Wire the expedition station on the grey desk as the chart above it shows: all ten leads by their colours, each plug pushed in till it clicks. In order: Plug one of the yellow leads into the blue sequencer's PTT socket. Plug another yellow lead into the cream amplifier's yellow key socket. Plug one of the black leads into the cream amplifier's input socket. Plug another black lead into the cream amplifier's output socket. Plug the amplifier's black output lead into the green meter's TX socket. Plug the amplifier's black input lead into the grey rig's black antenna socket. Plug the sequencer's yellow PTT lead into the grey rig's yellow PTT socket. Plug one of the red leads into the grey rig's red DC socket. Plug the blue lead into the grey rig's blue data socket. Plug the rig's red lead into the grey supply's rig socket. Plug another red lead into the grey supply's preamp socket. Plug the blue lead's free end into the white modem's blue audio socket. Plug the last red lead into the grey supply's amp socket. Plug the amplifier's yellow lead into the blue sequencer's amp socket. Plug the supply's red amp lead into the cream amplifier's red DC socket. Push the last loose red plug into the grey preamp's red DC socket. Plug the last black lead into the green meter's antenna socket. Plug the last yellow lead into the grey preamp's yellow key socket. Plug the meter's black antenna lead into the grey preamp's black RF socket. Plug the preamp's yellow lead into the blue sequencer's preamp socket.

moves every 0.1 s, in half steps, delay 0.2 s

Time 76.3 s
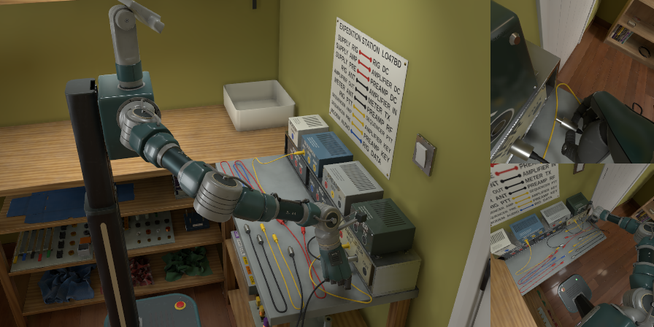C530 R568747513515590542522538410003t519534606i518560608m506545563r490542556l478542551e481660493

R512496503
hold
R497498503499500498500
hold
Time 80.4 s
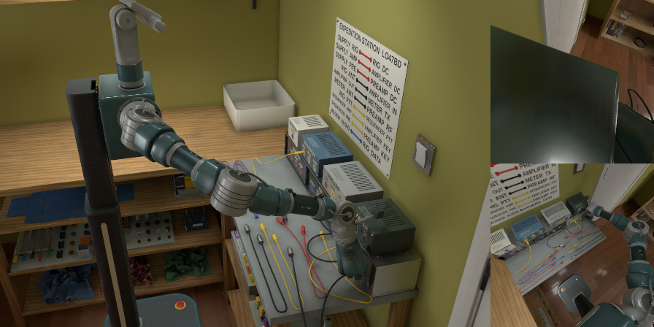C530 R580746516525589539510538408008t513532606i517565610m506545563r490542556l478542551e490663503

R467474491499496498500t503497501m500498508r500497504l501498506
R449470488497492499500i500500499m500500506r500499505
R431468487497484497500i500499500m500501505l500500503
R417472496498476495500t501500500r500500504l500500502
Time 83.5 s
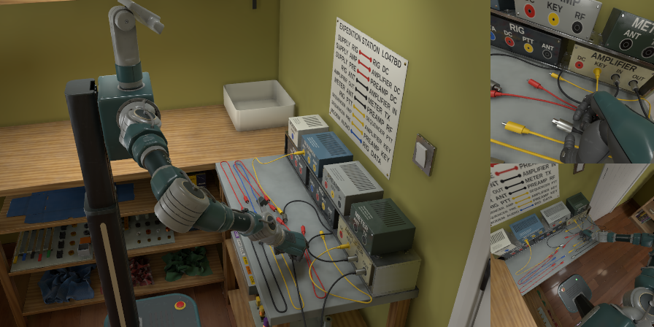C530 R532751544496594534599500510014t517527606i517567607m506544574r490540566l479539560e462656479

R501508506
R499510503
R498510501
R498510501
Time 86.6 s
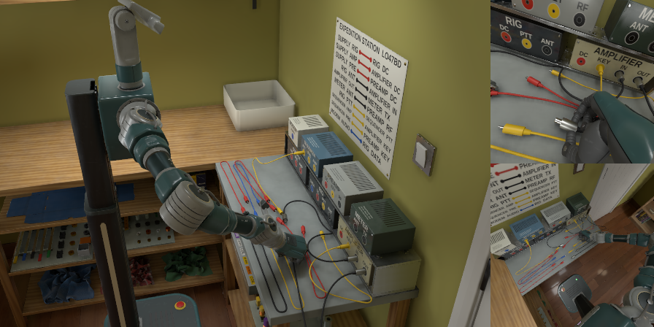C530 R533754545497594534600500508003t518533606i518559607m506544568r490540561l479539555e464659481

R516460482504534509500
R520460476508546512500
R525460473508554514500m500501498r499501499l500501499
R526462471509558516500
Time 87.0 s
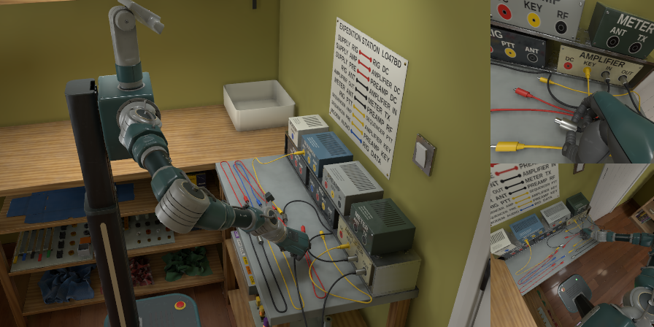C530 R536747542499593536600504491003t518534606i518559608m506544565r491541558l479540553e461657479

R529460472509558516500
R529460472507558516500r500501499l500501499
R526460471507558516500
R529460467507558515500
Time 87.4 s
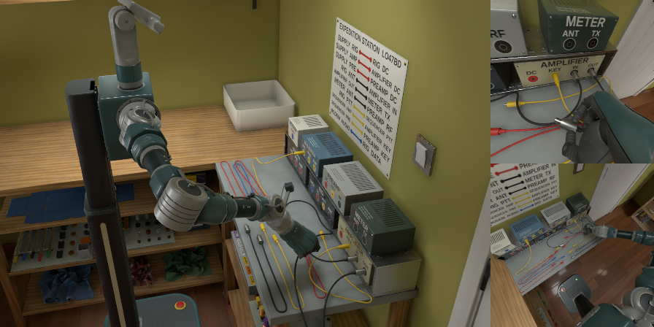C530 R542739536506590542586517452003t518534606i518559608m506545563r490542557l479541552e461655479

R532460464507556515500
R538460459508554514500e525492513
R541462455508552512500e529490516
R538470463505542511500
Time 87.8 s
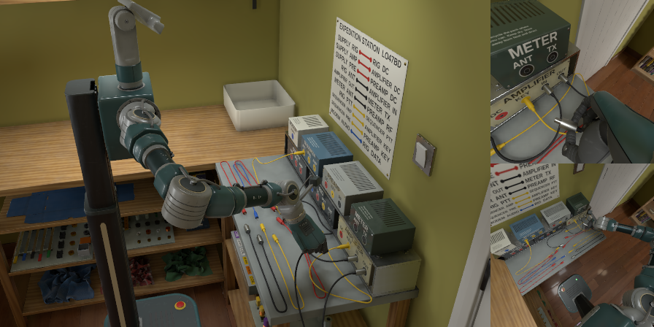C530 R549730529514589543555529422003t518534606i518559608m506545563r490542556l478541551e465654481

R529480472504530509500
R519490485502518505500
R512496492501508502500
R504498500
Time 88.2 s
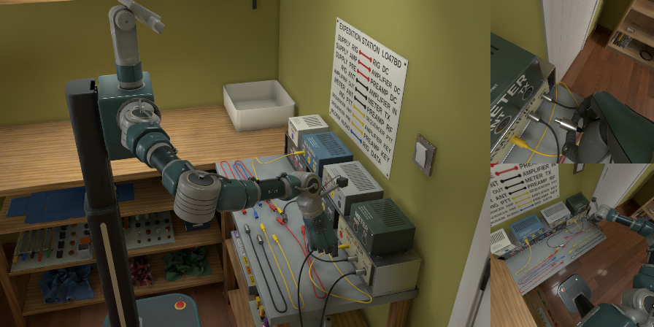C530 R558724520521588543524538411003t518534606i518559608m506545563r490542556l478541551e470653484

R500498500497502499500
hold
R497498503500500500500
hold
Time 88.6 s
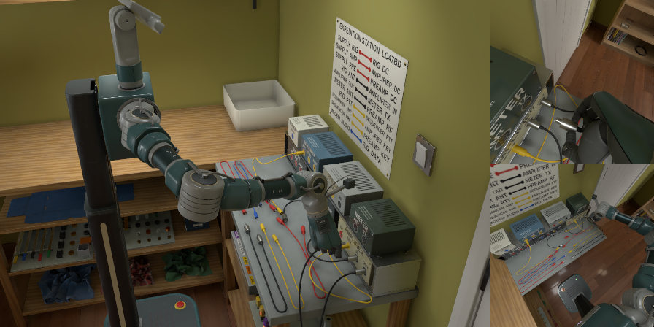C530 R560724519522588542520538410003t518534606i518559608m506545563r490542556l478541551e472653485

hold
R508498503501500497500
R522498505500502496500
R536498508500504496500
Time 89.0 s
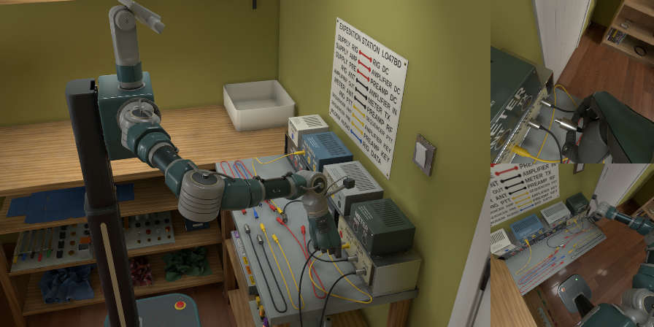C530 R560724519522588542520538410003t518534606i518559608m506545563r490542556l478541551e472653485

R544498511500506496500
R539498509500506496500
R527498506500504496500
R511498504
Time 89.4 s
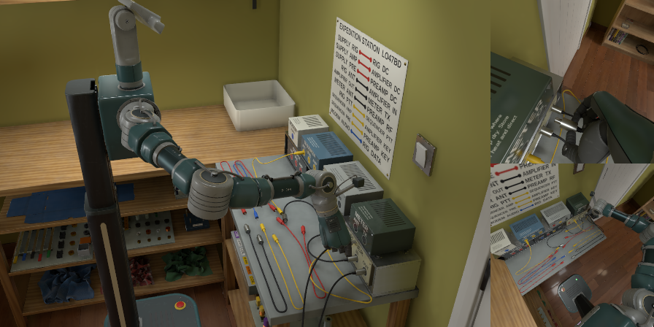C530 R569724520526587542519538409003t518534606i518559608m506545563r490542556l478541551e477655489

hold
hold
R501498502
R506498504
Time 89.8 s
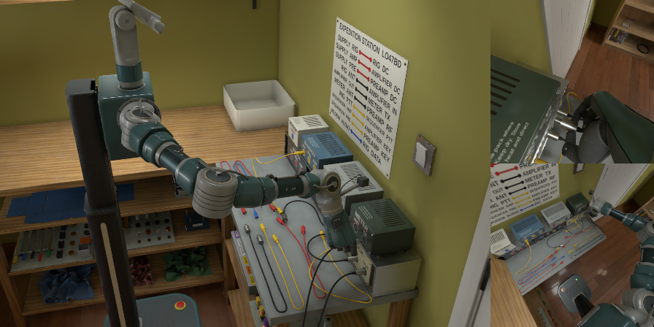C530 R572724521527587541518538409003t518534606i518559608m506545563r490542556l478541551e479655491

R511498504
R511496504
R507496506
R504498505502502499500
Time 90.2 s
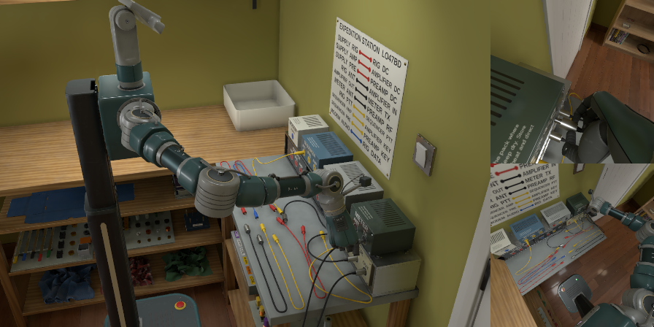C530 R574724521527587541518538409003t518534606i518559608m506545563r490542556l478541551e481656492

hold
R501498502
hold
hold
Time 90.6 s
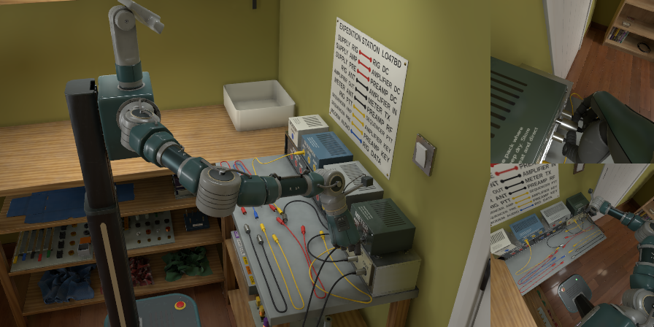C530 R575724521528586542517538409003t517534606i518559608m506545563r490542556l478541551e481656493

R504498505
R508496507499502498500
R513496509499508498500
R514496511500510500500e522496519
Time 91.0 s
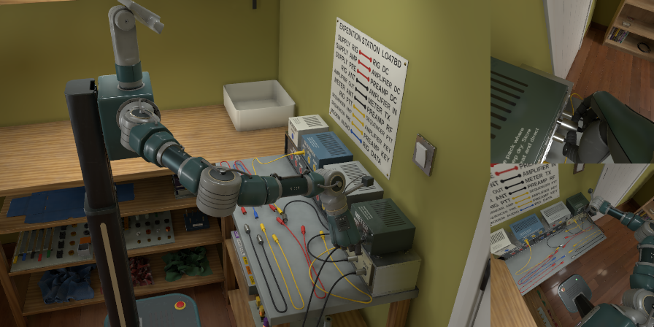C530 R575724522528586542517538409003t517534606i518559608m506545563r490542556l478541551e482656493

R516494512500508500500
R518494512500506500500
R516494511
R510496508
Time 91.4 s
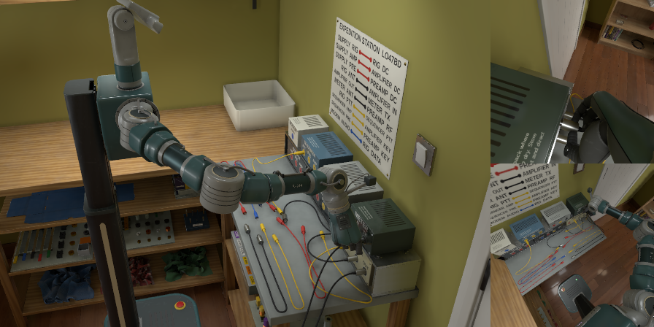C530 R577723522531587539511538408003t515534605i518559608m506545563r490542556l478541551e484655495

hold
hold
R504496509t505516492i504483490
R501498506t502506498i501493498
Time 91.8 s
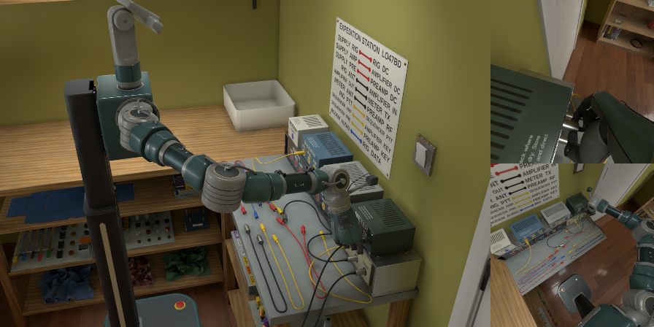C530 R578723522531587539510538408003t515534605i518560608m506545563r490542556l478541551e485656496

R498498505t500499500i500499500
Rt500498500i500501500
R498500505t500498500
R495498504t500497500i500501499
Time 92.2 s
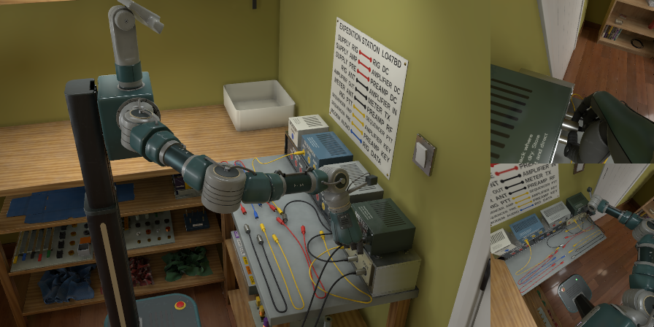C530 R578723522531587539510538408005t515533606i518562609m506545563r490542556l478541551e485655495

R491490500t500494502i500505499m500500502r500499501l500499501
R483482497t501495501i499506499m500499506r500497503l501498503
R466474493496492500500t502497500i500504498m500498507r500498506l501498505
R447470493489482500500i500501499m500499507
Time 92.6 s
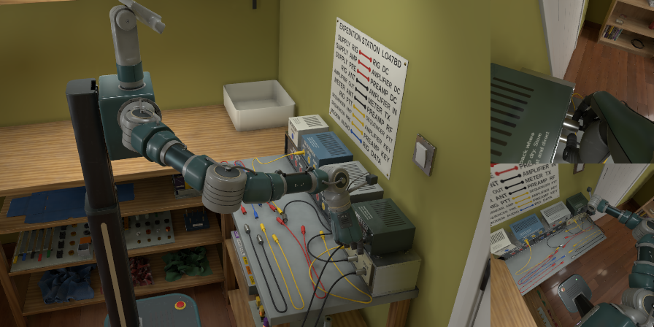C530 R577722523531587539511538408012t515528606i518566608m506544564r490542557l478541551e484655495

R424472501482470504500i500499500m500500505
R409478517477460504500r500500502l500500502
R404482534474452505500m500501502r500500502
R407486551470446507500r500500502l500500502
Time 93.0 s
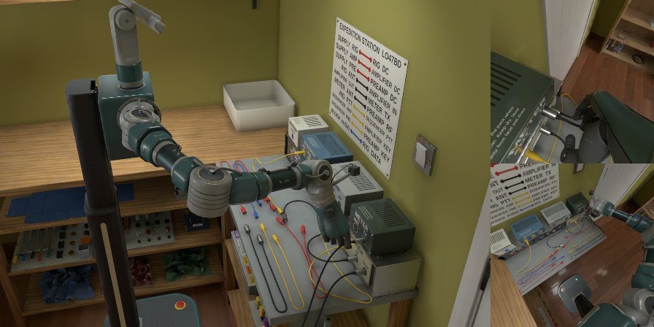C530 R564717522523591535526529408014t517527606i517568607m506543573r490540562l479539556e476653488

R413490565470442507500m500500501r500500502l500500502
R422494576470440507500r500500502
R435502584470442507500r500500502e521498513
R447514592470444507500e544498529
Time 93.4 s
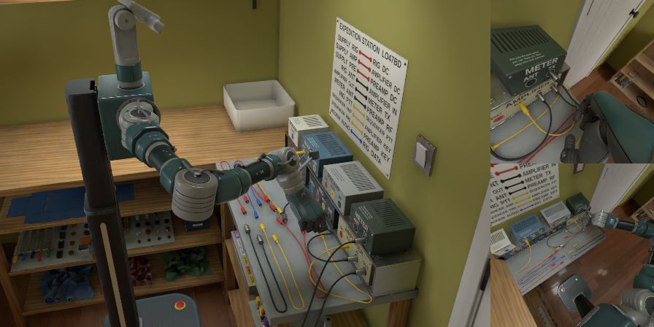C530 R544714533508598521561512421014t517527606i517568608m506544574r490540565l478539559e469651483

R460526597468444508500e563506546
R469536602467446508500e574520563
R474540604468448508500e577520575
R478546606468450506500
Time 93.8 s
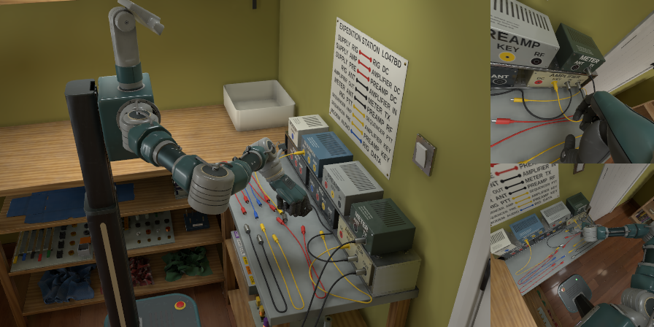C530 R533719552498600498588500453014t517527606i517568608m506543574r490540566l478539559e478651489

R483552604465454505500
R489560602463460506500
R496568594462470504500e562536632
R500574583462476504500
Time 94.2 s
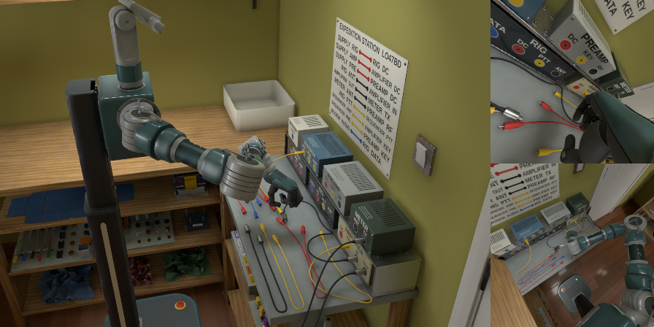C530 R530729574499596471599497488014t517527606i517568608m506543574r490540566l478539559e496657509

R503566565470482502500
R502558543480490500500
R501540522488494499500
R500524509
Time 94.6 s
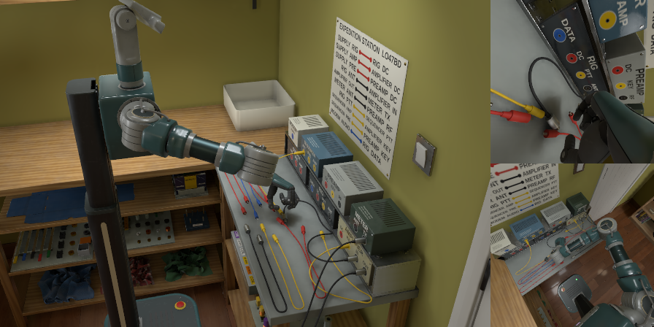C530 R531744589503585448600500505014t517527606i517568608m506543574r490540566l478539559e506666536

R499510503
R496502502
hold
hold
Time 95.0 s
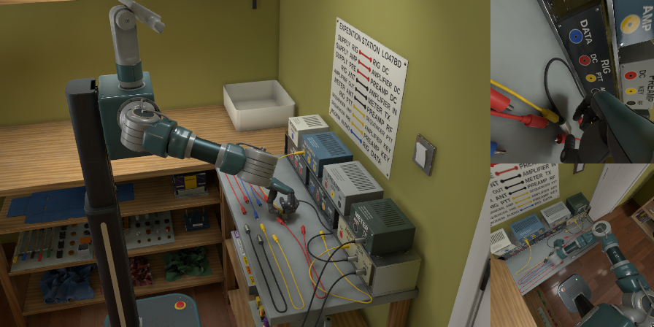C530 R531749591504583445600500507014t517527606i517568608m506543574r490540566l478539559e506670542

R498498501498500501500
R501500502490500502500
R503500503482502504500
R505502502475502507500e506498543
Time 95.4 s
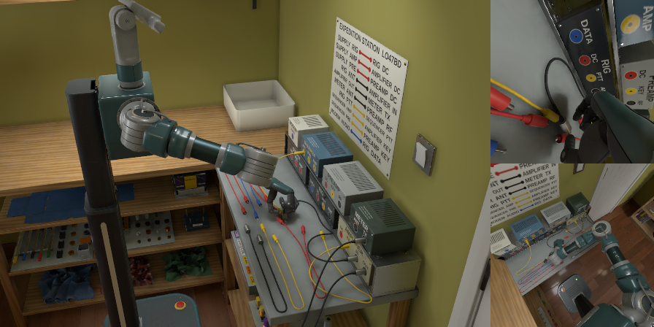C530 R531749591504583444600500507014t517527606i517568608m506543574r490540566l478539559e506670542

R505502502471500509500
R507500501470500507500
R504502500472502506500
R503506501480502505500
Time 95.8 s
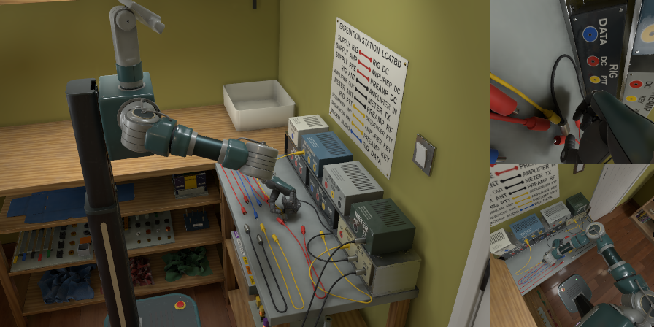C530 R532749590499570429600507505014t517527606i517568608m506543574r490540566l478539559e507670551

R501508502490500502500
R498508501
R498508501
R498510501
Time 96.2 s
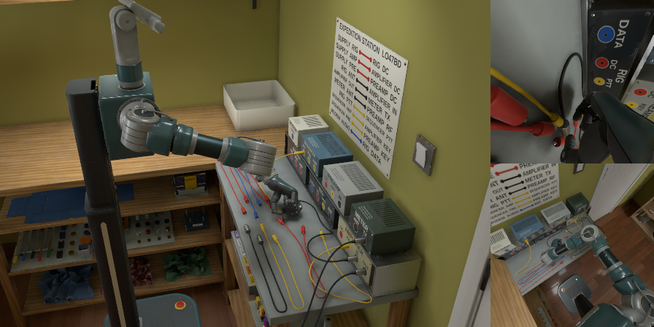C530 R533750590496561421599510503014t517527606i517568608m506543574r490540566l478539559e507672558

R498510501
R496510502
R498510501
R498510501t501500501
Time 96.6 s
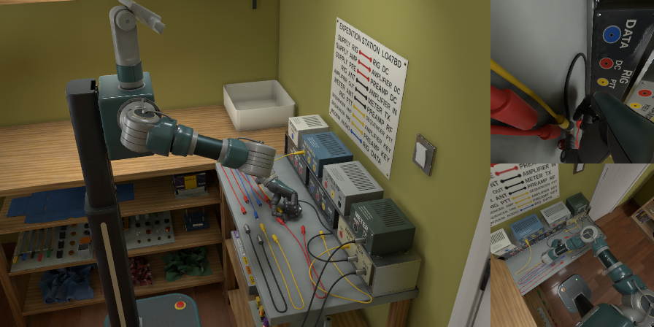C530 R533753590496561421599510503014t517527606i517568608m506543574r490540566l478539559e506674558

R498508501
R498498501
hold
hold
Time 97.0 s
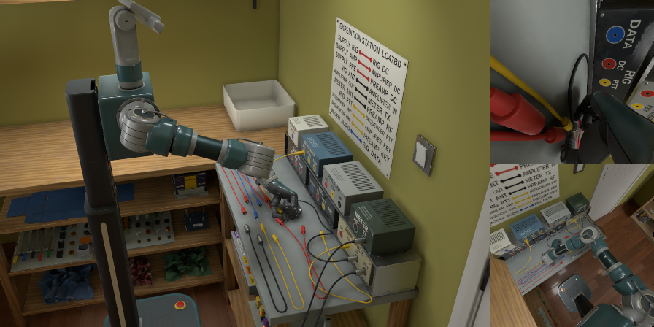C530 R533754590497561421599510503014t517527606i517567607m506543574r490540566l478539559e506675559

hold
hold
hold
hold
